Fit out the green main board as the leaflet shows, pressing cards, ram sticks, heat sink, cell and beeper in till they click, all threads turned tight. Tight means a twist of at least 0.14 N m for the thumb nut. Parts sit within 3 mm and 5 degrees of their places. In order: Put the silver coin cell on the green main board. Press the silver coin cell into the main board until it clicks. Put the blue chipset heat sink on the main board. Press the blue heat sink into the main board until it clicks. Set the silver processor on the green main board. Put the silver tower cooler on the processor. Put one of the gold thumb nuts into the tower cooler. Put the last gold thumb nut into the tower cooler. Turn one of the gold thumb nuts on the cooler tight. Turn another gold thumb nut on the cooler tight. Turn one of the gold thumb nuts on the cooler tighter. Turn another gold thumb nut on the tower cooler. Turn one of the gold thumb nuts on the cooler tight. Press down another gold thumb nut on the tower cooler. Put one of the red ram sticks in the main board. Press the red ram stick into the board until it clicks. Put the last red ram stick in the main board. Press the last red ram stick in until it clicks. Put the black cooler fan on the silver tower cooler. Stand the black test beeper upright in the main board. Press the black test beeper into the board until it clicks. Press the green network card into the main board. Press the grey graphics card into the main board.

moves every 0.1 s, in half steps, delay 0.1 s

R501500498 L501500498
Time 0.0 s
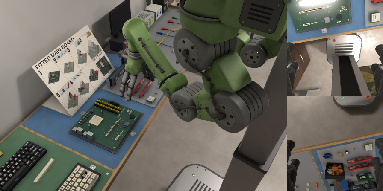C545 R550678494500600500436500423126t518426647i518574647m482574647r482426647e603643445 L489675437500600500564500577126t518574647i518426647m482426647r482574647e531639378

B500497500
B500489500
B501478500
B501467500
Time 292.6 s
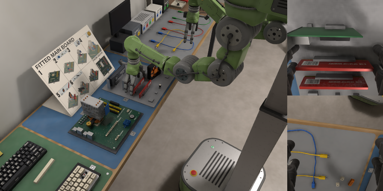C545 R566698575500600500466500406126t518426647i518574647m482574647r482426647e617661523 L484731505501600500548499588117t518568647i518435647m482426645r482574645e542669454

Lt500497500
Lt500498500
hold
Lt500498500
Lt500492502i500518502m500520505r500479505
Lt500474503i500544499m500547505r500452505
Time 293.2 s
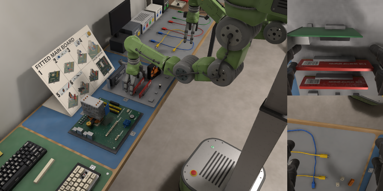C545 R566698575500600500466500406126t518426647i518574647m482574647r482426647e617661523 L484731505501600500548499588098t518559648i518445648m482427646r482572646e542669454

Lt500457498i500566486m500573495r500426495
Lt500460495i500556482m500577492r500423492
Lt500524497i500462500m500509500r500491500
Lt500539500m500510500r500490500
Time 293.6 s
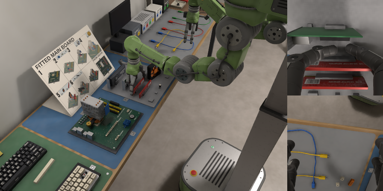C545 R566698575500600500466500406126t518426647i518574647m482574647r482426647e617661523 L484731505501600500548499588015t518526647i518495640m482429646r482571646e542669454

Lm500512501r500488501
Lm500515502r500485502
Lm500517503r500483503
Lm500519503r500482503
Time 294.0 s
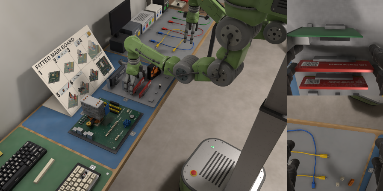C545 R566698575500600500466500406126t518426647i518574647m482574647r482426647e617661523 L484731505501600500548499588108t518563647i518438647m482428643r482572643e542669454

Lm500521504r500480504
L503496499m500522504r500478504
L503492499m500524505r500476505
L501484498m500526505r500475505
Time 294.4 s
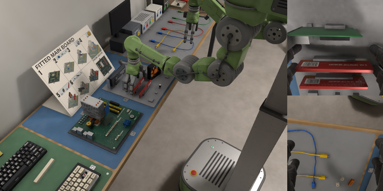C545 R566698575500600500466500406126t518426647i518574647m482574647r482426647e617661523 L484731505501600500548499588110t518563647i518438646m482428643r482572643e542669454

L501470498m500527505r500473505
L501456498m500529505r500471505
L503458499m500530506r500469506
L503468499m500532506r500467506
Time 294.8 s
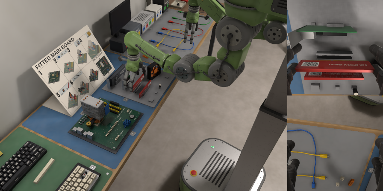C545 R566698575500600500466500406126t518426647i518574647m482574647r482426647e617661523 L484723505501600501548499588110t518563647i518437646m482428644r482571644e542666454

L503482499m500534506r500466506
Lm500536505r500464505
Lm500538505r500463505
Lm500539504r500461504
L501498498m500541504r500459504
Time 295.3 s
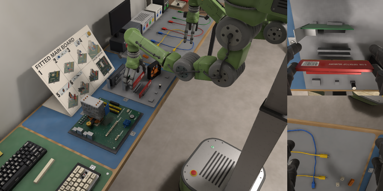C545 R566699575500600500466500406126t518426647i518574647m482574647r482426647e617661523 L484721505501600500548499588110t518563647i518437646m482429644r482571644e542666454

L504492495500494500500m500542504r500458504
L508482493500484500500m500544504r500456504
L514472489500470500500m500546503r500455503
L519464484500458500500m500547503r500453503
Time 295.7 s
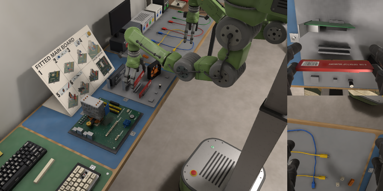C545 R566699575500600500466500406126t518426647i518574647m482574647r482426647e617661523 L485718504501600501537499593110t518563647i518437646m482429644r482571644e543665453

L519462483500450500500m500549502r500452502
L518466482498446499500m500550502r500450502
L514470480498442499500m500551502
L509474482498442499500
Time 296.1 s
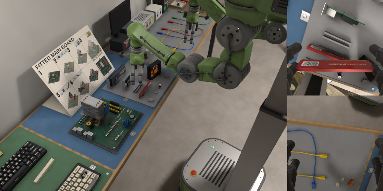C545 R566698575500600500466500406126t518426647i518574647m482574647r482426647e617661523 L489710499500600501492499600110t518563647i518437646m482429644r482571644e546665451

L507478481501442498500
L507480481501444498500
L504482478498444499500
L502482477498442499500
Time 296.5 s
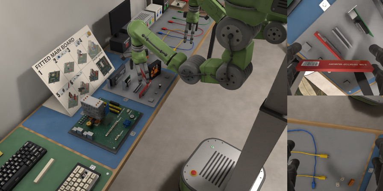C545 R566698575500600500466500406126t518426647i518574647m482574647r482426647e617661523 L490706495500600501451500587110t518563647i518437646m482429644r482571644e547665449

L500486476500442500500e502496492
Re499502502 L498488477500444500500e503490490
L496492476500444500500
L496494476500444500500
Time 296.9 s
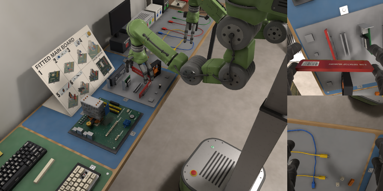C545 R566698575500600500466500406126t518426647i518574647m482574647r482426647e617661523 L489704491500600501422499563110t518563647i518437646m482429644r482571644e548665446

L493494477500442500500
L489496477500442500500
L489500477500444500500
L487500476500444500500
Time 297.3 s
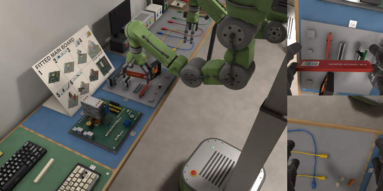C545 R566698575500600500466500406126t518426647i518574647m482574647r482426647e617661523 L487704486500600501403499525110t518563647i518437646m482429644r482571644e548667445

L487502476500442500500
L486504478500442500500
L484506477500444500500
L484506479500444500500
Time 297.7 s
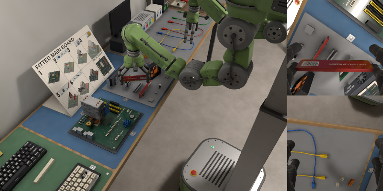C545 R566698575500600500466500406126t518426647i518574647m482574647r482426647e617661523 L483705481499600501403500476110t518563647i518437646m482429644r482571644e546669444

L484506479500442500500
L483506481500442500500
L481510480500442500500
L480510482500444500500
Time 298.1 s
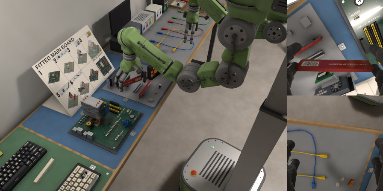C545 R566698575500600500466500406126t518426647i518574647m482574647r482426647e617661523 L479707477499600501419500442110t518563647i518437646m482429644r482571644e544672443

L482510482502444501500
L480510482502442501500
L479510483500442500500
L478512485500442500500
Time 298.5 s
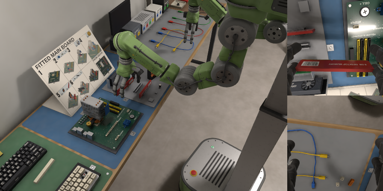C545 R566698575500600500466500406126t518426647i518574647m482574647r482426647e617661523 L474710474499600501455500410110t518563647i518437646m482429644r482571644e540675443

L478512485499444502500
L477512487499444502500
L477512487499444502500
L477512487502442501500
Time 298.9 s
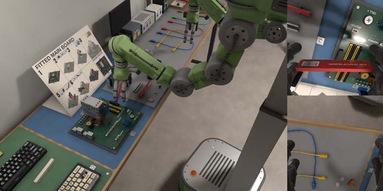C545 R566698575500600500466500406126t518426647i518574647m482574647r482426647e617661523 L469713471498600500491500400110t518563647i518437646m482429644r482571644e537677443

L478512490502442501500
L477512491499442502500
L476512491499442502500
L475512492501442503500
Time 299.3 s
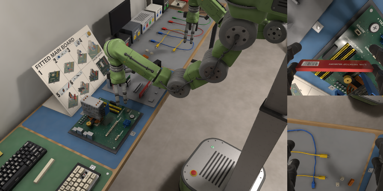C545 R566698575500600500466500406126t518426647i518574647m482574647r482426647e617661523 L464716469498600499534500406110t518563647i518437646m482429644r482571644e533678443

L476512495502442501500
L476512495500442500500
L471514495499444502500
L466516497499446502500
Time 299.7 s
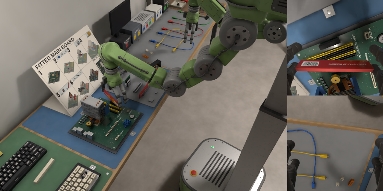C545 R566698575500600500466500406126t518426647i518574647m482574647r482426647e617661523 L458719468498600498570500429110t518563647i518437646m482429644r482571644e529677444

L467520500501454503500
L473522500501464503500
L484520501501478503500
L496514500500490500500
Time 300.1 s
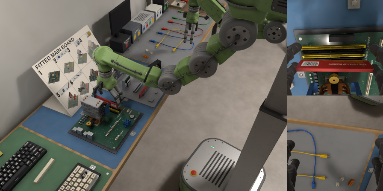C545 R566698575500600500466500406126t518426647i518574647m482574647r482426647e617661523 L451724468498600498587500450110t518563647i518437646m482429644r482571644e524674445

L500506500500496500500
hold
hold
hold
L504506500502500501500
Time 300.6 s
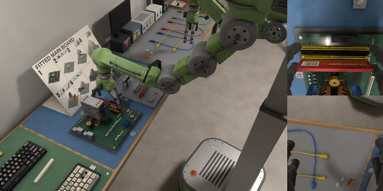C545 R566698575500600500466500406126t518426647i518574647m482574647r482426647e617661523 L451725468499600498588500452110t518563647i518437646m482429644r482571644e524674445

L504514500
L503516499
L501512498
L503506499r500449502
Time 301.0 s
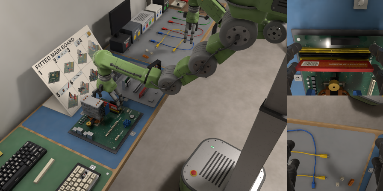C545 R566698575500600500466500406126t518426647i518574647m482574647r482426647e617661523 L451728468499600498588500452110t518563647i518437646m482429645r482571644e525674445

hold
L503506499
hold
Lt500505500i500494500m500546505r500454505
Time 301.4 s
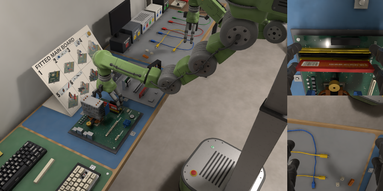C545 R566698575500600500466500406126t518426647i518574647m482574647r482426647e617661523 L451728468499600497588500452110t518563647i518437646m482429645r482571644e524674445

Lt500511500i500489500m500540509r500460509
Lt500515497i500485497m500531509r500468509
L504506500t500515495i500485495m500525507r500474508
Lm500522505r500475507
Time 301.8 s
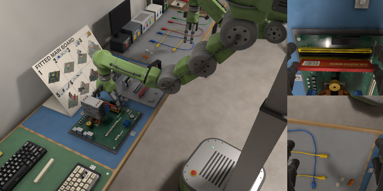C545 R566698575500600500466500406126t518426647i518574647m482574647r482426647e617661523 L451728468499600497588500452126t518576645i518425645m482429647r482573646e524674445

Lt500505497m500520505r500477506
Lm500518505r500479506
Lm500516504r500482505
Lm500514504r500484505
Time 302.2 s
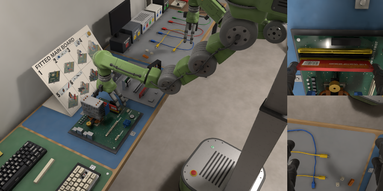C545 R566698575500600500466500406126t518426647i518574647m482574647r482426647e617661523 L451728468498600498588501452126t518583641i518417642m482427647r482573646e525674445

Lm500512503r500486504
Lm500510502r500488503
Lm500508502r500490503
Lm500506502r500493502
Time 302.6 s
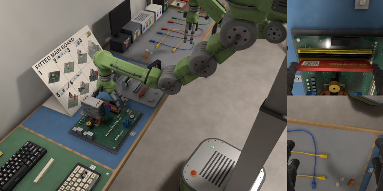C545 R566698575500600500466500406126t518426647i518574647m482574647r482426647e617661523 L451728469498600498588501452126t518583641i518417642m482427646r482573646e525675445

Lm500505501r500495501
Lm500503501r500497501
Lm500501500r500499500
Lm500499500r500501500
Lm500498499r500502499
Lm500497499r500503499
Lm500496499r500506498
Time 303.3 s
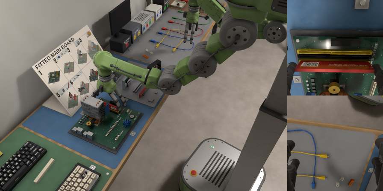C545 R566698575500600500466500406126t518426647i518574647m482574647r482426647e617661523 L451729469498600498588501452126t518583641i518417642m482424644r482575645e525675444

Lm500494498r500507497
Lm500495498
hold
Lr500502499
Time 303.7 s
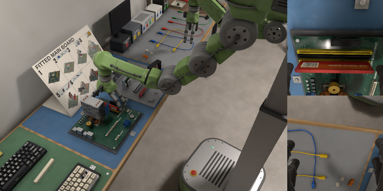C545 R566698575500600500466500406126t518426647i518574647m482574647r482426647e617661523 L451729468498600498588501452126t518583641i518417642m482418642r482582642e525675444

L503496499m500499499
L501486498502500501500
L501476498503498499500
L500470500
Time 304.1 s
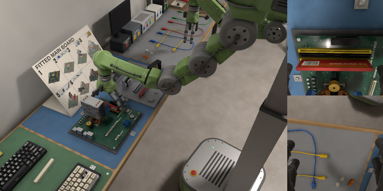C545 R566698575500600500466500406126t518426647i518574647m482574647r482426647e617661523 L451726468499600500588501452126t518583641i518417642m482417641r482583642e525674444

L502470501503498499500
L503480499
hold
hold
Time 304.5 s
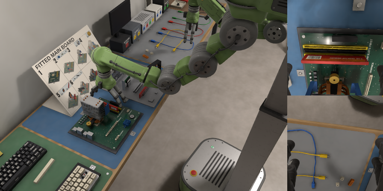C545 R566698575500600500466500406126t518426647i518574647m482574647r482426647e617661523 L451722468499600501588501453126t518583641i518417642m482417641r482583642e524674444

Lt500496502i500504502m500502501r500496502
Lt500491505i500510505m500508505r500490505
Lt500488505i500513505m500511505r500487505
Lt500490503i500512503m500511504r500489503
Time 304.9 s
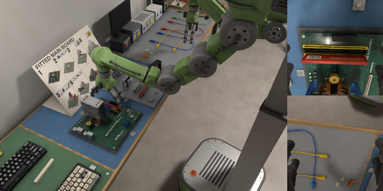C545 R566698575500600500466500406126t518426647i518574647m482574647r482426647e617661523 L451723468499600500588501453126t518573646i518427646m482425645r482573646e524674444

Lt500493501i500510501m500511502r500490501
hold
Lt500498500i500505500m500505500r500495500
Lt500498500i500504500m500505500r500496500
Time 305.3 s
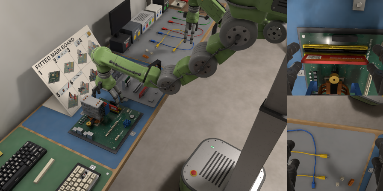C545 R566698575500600500466500406126t518426647i518574647m482574647r482426647e617661523 L451723468499600500588501453117t518568647i518435646m482434647r482565647e524674444

Lt500497500
Lt500496500
Lt500496500
Lt500494502i500510502m500510502r500490502
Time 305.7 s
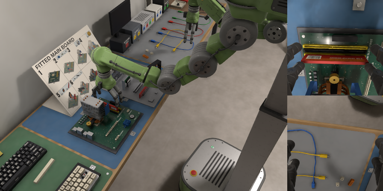C545 R566698575500600500466500406126t518426647i518574647m482574647r482426647e617661523 L451723468499600500588501453110t518564647i518438646m482438647r482562647e524674444

Lt500499500i500500501m500501500r500499500
Li500499500m500499500r500501500
Lt500501499r500505499
hold
